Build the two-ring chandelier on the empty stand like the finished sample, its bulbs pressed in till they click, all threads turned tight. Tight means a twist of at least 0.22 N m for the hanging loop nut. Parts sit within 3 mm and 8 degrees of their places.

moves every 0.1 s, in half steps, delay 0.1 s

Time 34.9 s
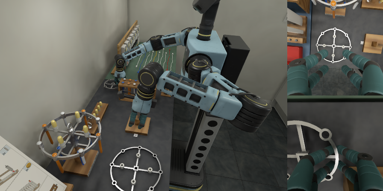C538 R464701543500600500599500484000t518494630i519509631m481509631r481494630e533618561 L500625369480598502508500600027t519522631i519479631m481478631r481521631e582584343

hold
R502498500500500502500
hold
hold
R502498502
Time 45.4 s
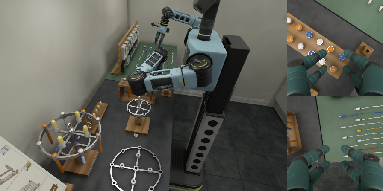C538 R537625585481598505527500596022t518481631i519519631m481519631r481481631e621592585 L523658510483592537592501539033t519524631i519476631m481475631r481524631e502614420

hold
hold
R502498498 L502500500502502500500
hold
hold
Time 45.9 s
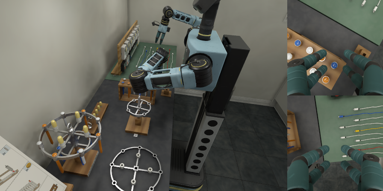C538 R538625586481598505527500596022t518481631i519519631m481519631r481481631e622592584 L525661516485591539594501535033t519524631i519476631m481475631r481524631e503615425

hold
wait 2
R501498494e496510501 L499500494
Re496508503
R501498494
hold
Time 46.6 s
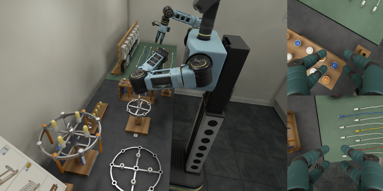C538 R538625586481598505527500596022t518481631i519519631m481519631r481481631e621593584 L525661516485591539594500535033t519524631i519476631m481475631r481524631e503615424

R501498496
hold
hold
L501516496
L501532496
L501542496
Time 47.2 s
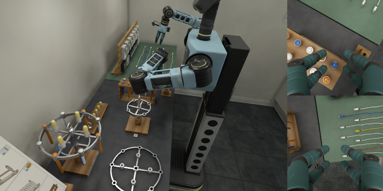C538 R538625586481598505527500596022t518481631i519519631m481519631r481481631e621593584 L525662516485591539594500535033t519524631i519476631m481475631r481524631e503615424

L502542498
L502540498
L502536498
L502524498
hold
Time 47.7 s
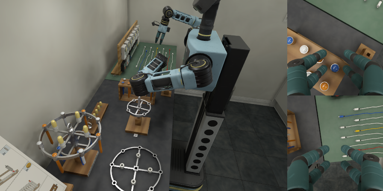C538 R538625586481598505527500596022t518481631i519519631m481519631r481481631e621593584 L525670515485591539594500535033t519524631i519476631m481475631r481524631e504618423

L502504498
Lt500495500i500505500m500505500r500494500
Li500510500m500510500r500490500
Lt500495500i500504500m500506500r500495500
Lt500495500i500504500m500504500r500495500
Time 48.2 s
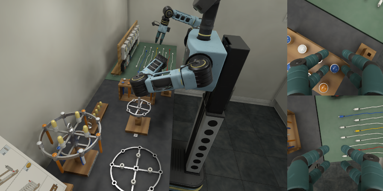C538 R538625586481598505527500596022t518481631i519519631m481519631r481481631e621593584 L525671515485591539594500535023t519520631i519481631m481481631r481519631e504619423

Lt500499500i500501500m500501500r500498500
Lt500496498i500507498m500506498r500493498
Lt500493497i500512496m500512496r500488496
Lt500492497i500513495m500513495r500486495
Li500509497m500512496
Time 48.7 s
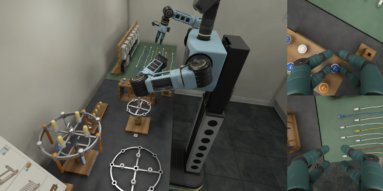C538 R538625586481598505527500596022t518481631i519519631m481519631r481481631e621593584 L525671515485591539594500535007t519513629i519490629m481485630r481516631e504619423

hold
Li500501500
L502498498
L502494498
L502474498
L502450498
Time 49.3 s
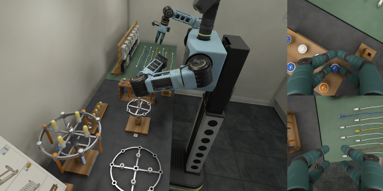C538 R538625586481598505527500596022t518481631i519519631m481519631r481481631e621593584 L525671515485591539594500535000t519510628i519495627m481485630r481516631e504619423

L502426498
L502414498
L502404498
L502402498
L501400496
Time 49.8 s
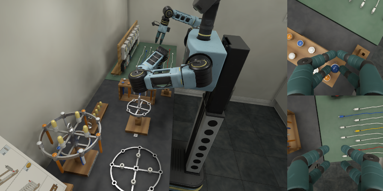C538 R538625586481598505527500596022t518481631i519519631m481519631r481481631e621593584 L525656515485591540594500535000t519510628i519495627m481485630r481516630e502614424

L498402488
L482416456500506500500
L466432421500510500500e482480420
L450452389500514500500e485494381
L443466370500516500500
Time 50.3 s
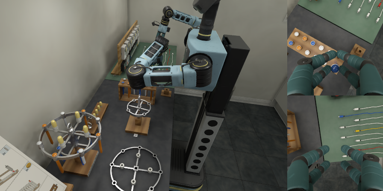C538 R538625586481598505527500596022t518481631i519519631m481519631r481481631e621593584 L522640509486591540595500532000t519510628i519495627m481485630r481516630e500606420

L439478362500518500500
L439486360498518500500
L439494362498518500500
L439498360498518500500
L439500362498518500500
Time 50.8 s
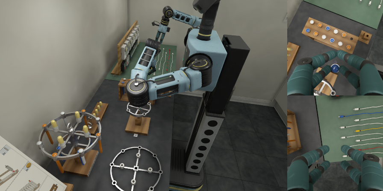C538 R538625586481598505527500596022t518481631i519519631m481519631r481481631e622593584 L510636483491590542598500521000t519510628i519495627m481485630r481515630e501606390

L442502366498516500500
L452502387498514500500
L462502411498510500500
L478500443500508500500
hold
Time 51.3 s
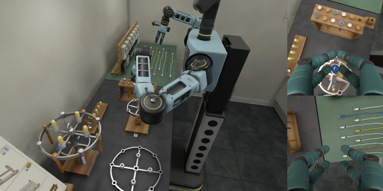C538 R538625585481598505527500596022t518481631i519519631m481519631r481481631e622593584 L501636461495590542599500511000t519510628i519495627m481485630r481515630e514604365

L496500489
L499500496
hold
hold
L492502501498500500500
L483504505
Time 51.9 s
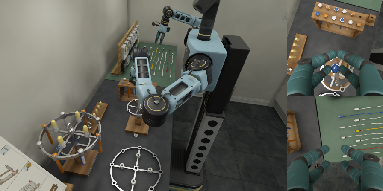C538 R538625586481598505527500596022t518481631i519519631m481519631r481481631e621593584 L499636459496590542600500509000t519510628i519495627m481485630r481515630e517604362

L473506509
L471506511
L479512508
L489520504
L498526498
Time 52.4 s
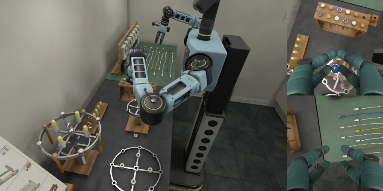C538 R538625586481598505527500596022t518481631i519519631m481519631r481481631e621593584 L495637460496591542600500509000t519510628i519495627m481485630r481515630e515605365

L502532498
L502544498
L502558498
L502572498
L502582498
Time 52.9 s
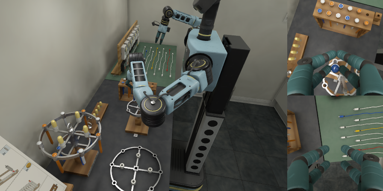C538 R538625586481598505527500596022t518481631i519519631m481519631r481481631e621593584 L494644460496591542600500509000t519510628i519495627m481485630r481515630e516607365

L502586498
L502586498
L504574497
L504556497
L504534497
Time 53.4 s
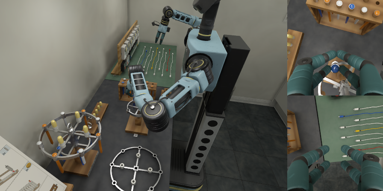C538 R538625586481598505527500596022t518481631i519519631m481519631r481481631e621593584 L494660460496591542600500509000t519510628i519495627m481485630r481515630e518613364

L502516498
hold
hold
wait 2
Lt500503501i500496501m500507497r500493497
Lt500510502i500487503m500498499r500502499
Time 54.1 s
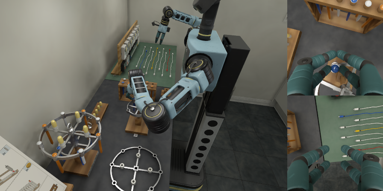C538 R538625586481598505527500596022t518481631i519519631m481519631r481481631e621593584 L494665460496591542600500509000t519510628i519495627m481485630r481515630e519615364

Lt500514503i500482504m500492501r500508501
Li500484503m500491501r500509501
Lm500492501
Lm500496500
Lr500501500
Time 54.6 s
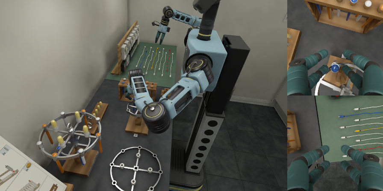C538 R538625586481598505527500596022t518481631i519519631m481519631r481481631e621593584 L494665460496591542600500509030t519524631i519477631m481477631r481523631e519615364

L502496500
L502474500500498500500
L503454508500494500500
L508454533500482500500
L511468565500468500500
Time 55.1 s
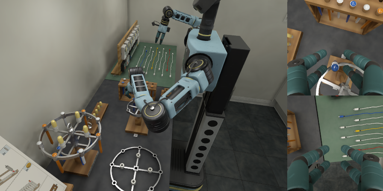C538 R538625586481598505527500596022t518481631i519519631m481519631r481481631e621593584 L495661461495591541599500511032t519524631i519476631m481475631r481525631e518614364

L516488591500458500500
L518498602500450500500
L519504606502448502500
L521506606502446502500
L521506606502448502500
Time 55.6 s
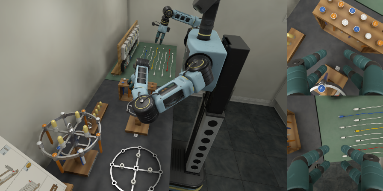C538 R538625586481598505527500596022t518481631i519519631m481519631r481481631e621593584 L497659479484591538592500539032t519524631i519476631m481475631r481525631e510618380

L521506606502448502500
L519506606502448502500
L520506604500448502500
L518506590500454502500
L514504571500464502500
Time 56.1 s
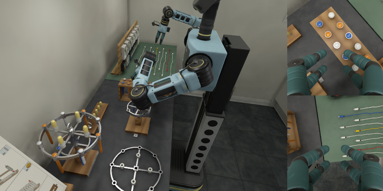C538 R538625586481598505527500596022t518481631i519519631m481519631r481481631e621593584 L500661499472591530573500568032t519524631i519476631m481475631r481525631e505624405

L510502543502478502500
L506500521
hold
L502500500
hold
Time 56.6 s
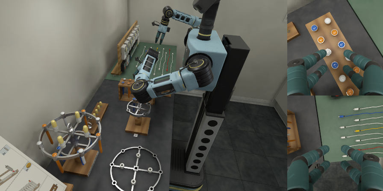C538 R538625586481598505527500596022t518481631i519519631m481519631r481481631e621593584 L501661507467591527564500577032t519524631i519476631m481475631r481525631e506625418

hold
Le490480502
Le474444501
Le464414502
Le460388505
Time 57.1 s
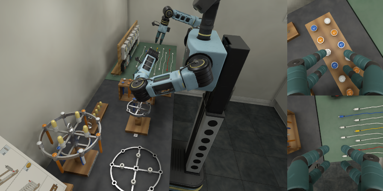C538 R538625586481598505527500596022t518481631i519519631m481519631r481481631e621593584 L501661507467590527564501577032t519524631i519476631m481475631r481525631e505622418

Le468380512
Le476374516
Le486368523
L501498496e497368527
Le505390530
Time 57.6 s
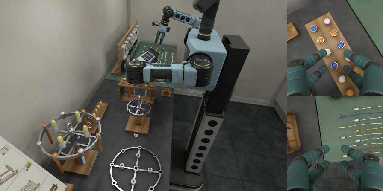C538 R538625586481598505527500596022t518481631i519519631m481519631r481481631e622593584 L501661507467590527564501577032t519524631i519476631m481475631r481525631e499599420

hold
hold
hold
L501500496
hold
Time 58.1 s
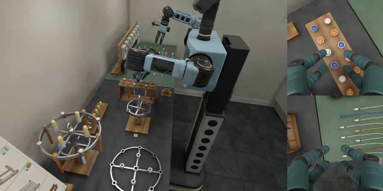C538 R538625586481598505527500596022t518481631i519519631m481519631r481481631e621594584 L501661507467591527564500577032t519524631i519476631m481475631r481525631e499586423

hold
L504516497
L504530497500500498500
L504540497
L502540498
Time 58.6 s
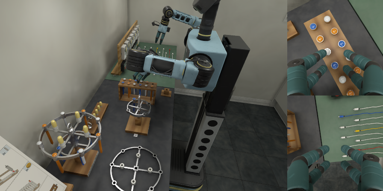C538 R538625586481598505527500596022t518481631i519519631m481519631r481481631e621594584 L501664507468591527564500577032t519524631i519476631m481475631r481525631e499587423

L502538498
L502536498
L501526496
hold
hold
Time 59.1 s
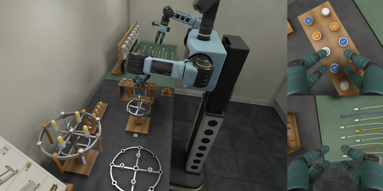C538 R538625586481598505527500596022t518481631i519519631m481519631r481481631e621594584 L501671507468591527564500577032t519524631i519476631m481475631r481525631e499591424

L502500498t500495500i500506500m500506500r500495500
Li500510500m500510500
Lt500495500i500505500m500505500r500495500
Lt500495500i500505500m500499500r500495500
Lt500495500i500503500r500495500
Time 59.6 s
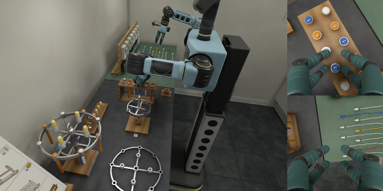C538 R538625586481598505527500596022t518481631i519519631m481519631r481481631e621594584 L501671506468591527564500577020t519519631i519482631m481478632r481520631e499591424

Lt500499500i500501500m500503500r500498500
Lt500498499i500505498m500509498r500494498
Lt500497498i500507497m500512497r500493497
hold
hold
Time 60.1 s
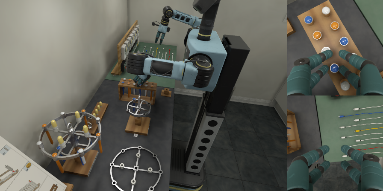C538 R538625586481598505527500596022t518481631i519519631m481519631r481481631e621594584 L501671506468591526564500577009t519514630i519489629m481479631r481515630e499591424

Lt500497499i500503499m500509497r500495498
Li500503499m500509497r500493498
Lt500497499i500504499m500510497r500492497
Lt500497499i500504499m500511497r500490497
Li500504498m500511496
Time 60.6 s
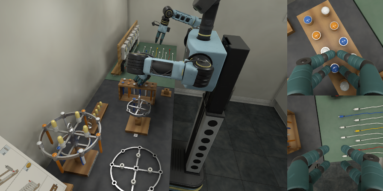C538 R538625586481598505527500596022t518481631i519519631m481519631r481481631e621594584 L501671507468591527564500577000t519510628i519494627m481484630r481515630e499591424

Li500503499
Li500502499
L502498498
L502494498
L502472498
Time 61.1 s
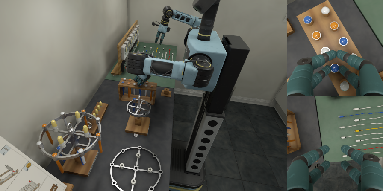C538 R538625586481598505527500596022t518481631i519519631m481519631r481481631e621594584 L501671507468591527564500577000t519509628i519495627m481484630r481515630e499591424

L502448498
L502424498
L502410498
L502402498
L502398498
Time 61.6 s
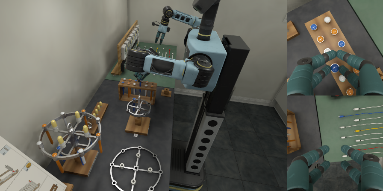C538 R538625586481598505527500596022t518481631i519519631m481519631r481481631e621594584 L501660507468591527564500577000t519509628i519495627m481485630r481515630e499586422

L503396493500496500500
L504402487500490500500
L505424473500476500500
L507452456500464500500
L509476446500454500500e506470491
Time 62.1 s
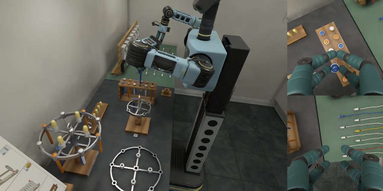C538 R538625586481598505527500596022t518481631i519519631m481519631r481481631e621594584 L501642504466591525558500581000t519509628i519495627m481485630r481515630e500577419

L510488439498448500500e505476491
L509492437498446500500
L510492439498448500500
L508494456500462500500
hold
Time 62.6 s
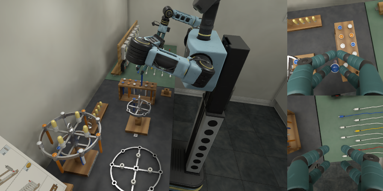C538 R538625586481598505527500596022t518481631i519519631m481519631r481481631e621593584 L503639493460591512528500596000t519509628i519495627m481485630r481515630e501573416

L502498487
hold
hold
hold
L504498479500482500500
L508494462500466500500
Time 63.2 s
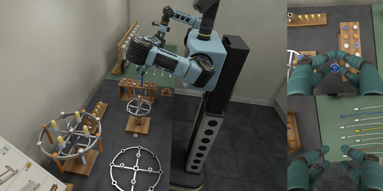C538 R538625586481598505527500596022t518481631i519519631m481519631r481481631e621593584 L503639491459591509522500598000t519509628i519495627m481485630r481515630e501572415

L509492446500454500500
L510492439500448500500
L509492437498446500500
L509492437498446500500
L507492438498446500500
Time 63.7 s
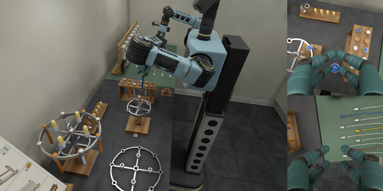C538 R538625586481598505527500596022t518481631i519519631m481519631r481481631e621593584 L504638482459591498495499600000t519509628i519495627m481485630r481515630e501571413

L507492438498446500500
L509492437498446500500
L509492437500446500500
L509494437500446500500
L509496437500446500500
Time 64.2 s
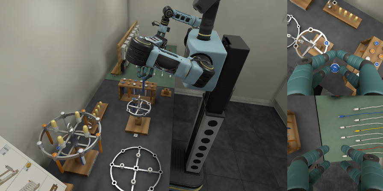C538 R538625586481598505527500596022t518481631i519519631m481519631r481481631e621593584 L506636470462591483460500591000t519509628i519495627m481485630r481515630e501570409

L507496438498444500500
L507496436498444500500
L507498436498446500500
L507498436500446500500e508492462
L507500438500446500500e514476463
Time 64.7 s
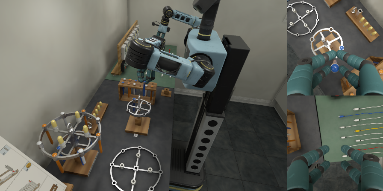C538 R538625586481598505527500596022t518481631i519519631m481519631r481481631e621593584 L507636458470591470429500571000t519509628i519495627m481485630r481515630e501570402

L509498437500446500500e517470460
L509500437498446500500e515480459
L507498436498446500500e514492453
L507498436500446500500e515498449
L507498436500446498500e515504445
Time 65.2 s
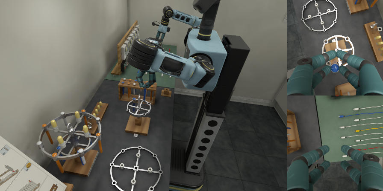C538 R538625586481598505527500596022t518481631i519519631m481519631r481481631e621593584 L509636446482591462409500541000t519509628i519495627m481485630r481515630e504566394

L507500436500446500500
L507500438500446500500
L508500440500448500500
L508500444498454500500
L505500460498466500500
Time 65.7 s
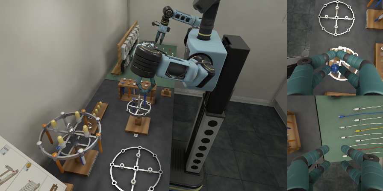C538 R538625586481598505527500596022t518481631i519519631m481519631r481481631e622593584 L510636434497591459400500505000t519509628i519495627m481485630r481515630e508568382

L504498477
hold
hold
L502500498
hold
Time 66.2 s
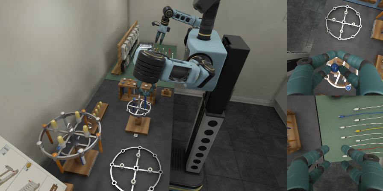C538 R538625586481598505527500596022t518481631i519519631m481519631r481481631e621593584 L511636429504591458400500491000t519509628i519495627m481485630r481515630e510569377

L501500496
L502502487502500500500
L500504478
L499506470504500497500
L498508468
L500514476
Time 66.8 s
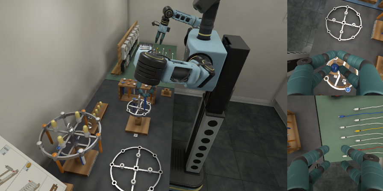C538 R538625586481598505527500596022t518481631i519519631m481519631r481481631e622593584 L511636427504591459400500490000t519509628i519495627m481485630r481515630e511570375

L502520486
L503526493
L502532498
L502544498
L502558498
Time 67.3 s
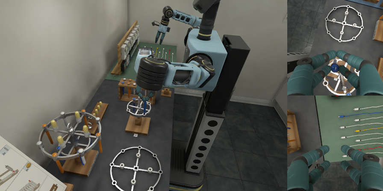C538 R538625586481598505527500596022t518481631i519519631m481519631r481481631e621593584 L510640424505591459400501491000t519509628i519495627m481485630r481515630e512572372

L502574498
L502582498e482530515
L502586498e481532520
L502584498
L504572499
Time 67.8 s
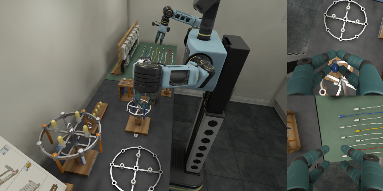C538 R538625586481598505527500596022t518481631i519519631m481519631r481481631e621593584 L510654424505591459400501490000t519509628i519495627m481485630r481515630e508578374

L504556499
L502534498
L502518498
hold
hold
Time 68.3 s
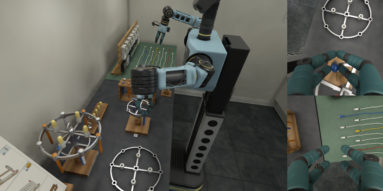C538 R538625586481598505527500596022t518481631i519519631m481519631r481481631e621593584 L510665424505591459400501491000t519509628i519495627m481485630r481515630e506582377

hold
hold
Lt500501500i500499500m500509497r500491497
Lt500506502i500492502m500502499r500498499
Lt500513503i500484504m500494501r500507501
Lt500514502i500482504m500491501r500509501
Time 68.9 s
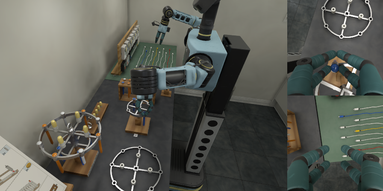C538 R538625586481598505527500596022t518481631i519519631m481519631r481481631e621593584 L510665424505591459400501491002t519511629i519493627m481484630r481515630e506583377

Lm500491501r500509500
Lm500495500r500505500
Lm500498500
hold
L502486498
